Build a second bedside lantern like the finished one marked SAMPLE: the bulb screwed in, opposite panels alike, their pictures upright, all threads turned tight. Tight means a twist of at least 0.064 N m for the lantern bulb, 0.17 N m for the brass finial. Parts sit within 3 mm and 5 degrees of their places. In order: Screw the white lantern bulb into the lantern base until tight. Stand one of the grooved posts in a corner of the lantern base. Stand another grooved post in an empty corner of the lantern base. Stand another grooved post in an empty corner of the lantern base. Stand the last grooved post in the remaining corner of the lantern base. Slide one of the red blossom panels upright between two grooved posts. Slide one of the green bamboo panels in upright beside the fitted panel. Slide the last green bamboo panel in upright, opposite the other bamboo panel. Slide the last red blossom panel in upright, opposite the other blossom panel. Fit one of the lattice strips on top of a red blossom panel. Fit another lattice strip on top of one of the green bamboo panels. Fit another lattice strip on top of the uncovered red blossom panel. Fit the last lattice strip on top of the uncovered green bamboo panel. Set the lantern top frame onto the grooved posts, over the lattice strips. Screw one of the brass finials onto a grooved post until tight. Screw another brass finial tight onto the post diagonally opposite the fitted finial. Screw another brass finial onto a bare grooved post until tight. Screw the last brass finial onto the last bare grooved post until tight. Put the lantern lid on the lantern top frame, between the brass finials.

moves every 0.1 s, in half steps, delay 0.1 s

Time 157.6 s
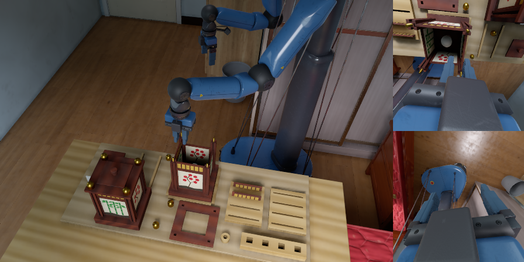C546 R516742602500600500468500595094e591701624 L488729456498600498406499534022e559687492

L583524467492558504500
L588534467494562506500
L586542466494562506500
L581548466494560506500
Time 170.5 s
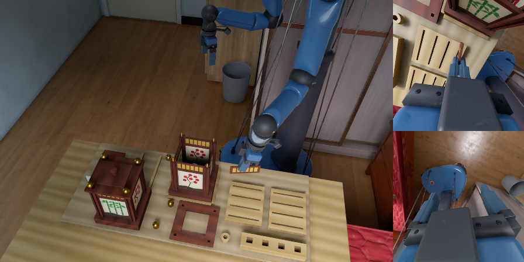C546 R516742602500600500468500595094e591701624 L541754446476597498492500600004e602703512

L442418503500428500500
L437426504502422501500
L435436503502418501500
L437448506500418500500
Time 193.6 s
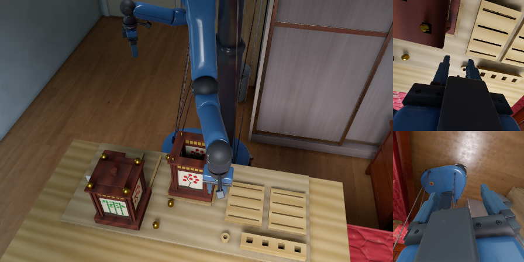C546 R419748629500600500476500597094e498707644 L516753419502600510599500483038e509698492

B534482495
B532483496
B530484496
B527486496
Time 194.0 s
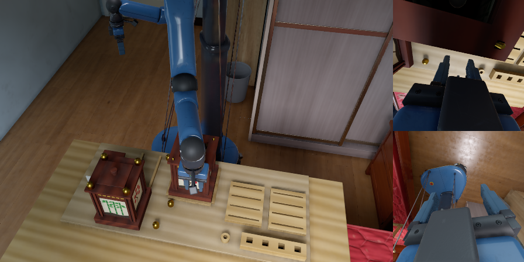C546 R403748635500600500477500597094e482707648 L497753423502600510598500482038e490698497

B523488497
B521489498
B518490498
B514492498
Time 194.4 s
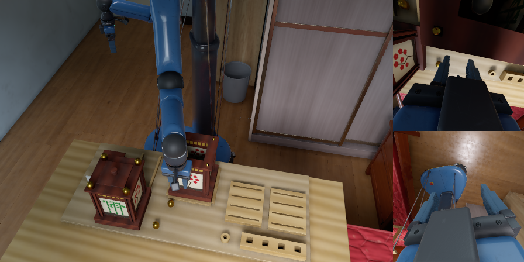C546 R392748638500600500478500598094e470707652 L484753426502600510598500481038e477698500

B510495498
B507497499
B504498500
hold
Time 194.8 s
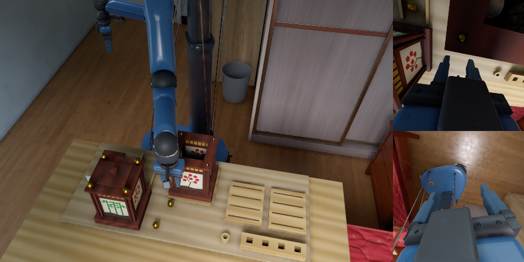C546 R388748640500600500479500598094e465707653 L479753428502600510598500481038e471698501

hold
hold
hold
hold
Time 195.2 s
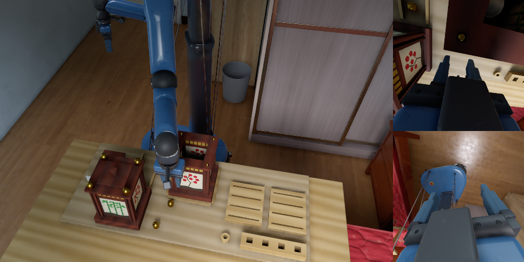C546 R388748640500600500478500598094e465707653 L479753428502600510598500481038e471698502

L493490503
L489480504500502500500
L486480507
L484488507500502500500
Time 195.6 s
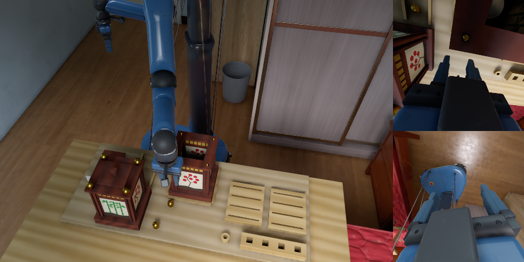C546 R388748640500600500478500598094e465707653 L477751428502600510598500480038e471699502

L489514504
L496544501
L498572500
L500590500
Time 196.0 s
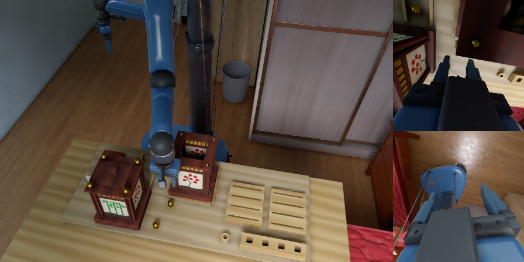C546 R388748640500600500478500598094e465707653 L475756429502599510598500479038e470699503

L500590500
L500578500
L500554500
L500532500
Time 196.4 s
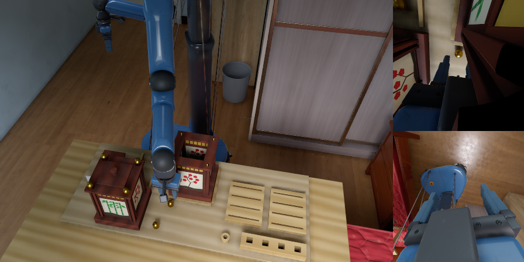C546 R388748640500600500478500598094e465707653 L475775429502599510598500479038e470698501

L500514500
hold
hold
L502512500
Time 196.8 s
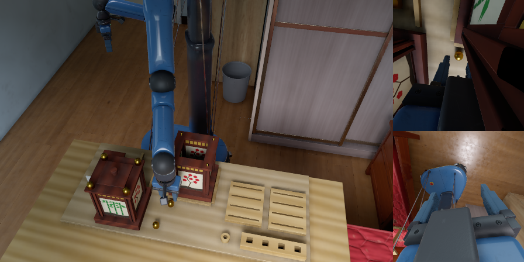C546 R388748640500600500478500598094e465707653 L475778429502600510598500479038e470697500

L504526499
L504538499502500500500
L502546498
L500540500
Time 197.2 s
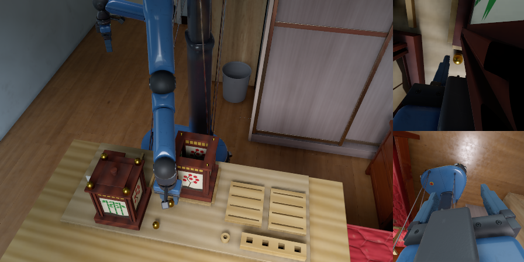C546 R388748640500600500478500598094e465707653 L476785429502599511598500479038e470696497

L500526500
L498512500
L500504500
L500500500
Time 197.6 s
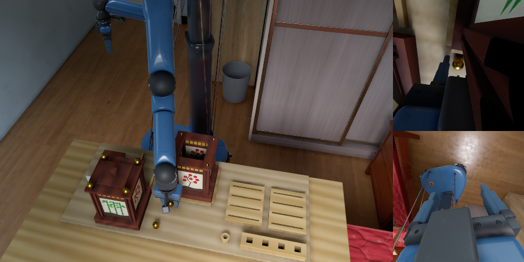C546 R388748640500600500478500598094e465707653 L476790429502599511598500479038e471693492

L500498500500500500462
hold
hold
hold
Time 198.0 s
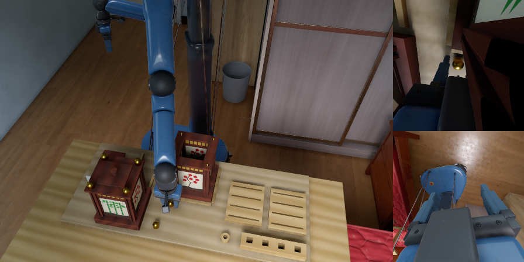C546 R388748640500600500478500598094e465707653 L476790429502599511598500479037e471692492

hold
hold
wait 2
R500494500 L500496500e500496502
R500482500e500484500 L500482500e500486502
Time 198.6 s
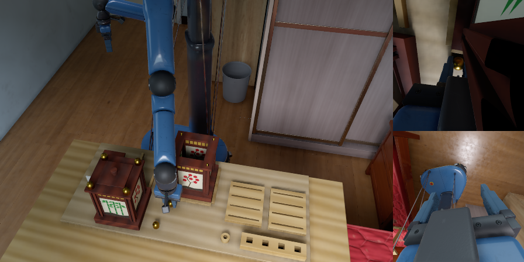C546 R388748640500600500478500598094e465707653 L476790429502599511598500479023e471692492

R500472500e500470500 L500470500e500472502
R500472500e500468500 L500470500e500468500
R500482500e500478500 L500480502e500478500
hold
